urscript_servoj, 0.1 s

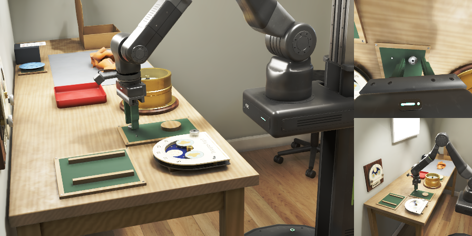R joints -11 49 86 0 45 1, 576 30 32, 0 0 -100, 16 -99 0, 42. Torso joints 503. Base. Camera 803 1441 564, -23 -91 -35, -96 26 -4
servoj([-0.1851, 0.8518, 1.4972, -0.0015, 0.7939, 0.0212])
rq_move(158)
set_torso([0.503])
set_base([0.000, 0.000, 0.0000])

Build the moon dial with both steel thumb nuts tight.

servoj([-0.1864, 0.8587, 1.5001, -0.0016, 0.7819, 0.0228])
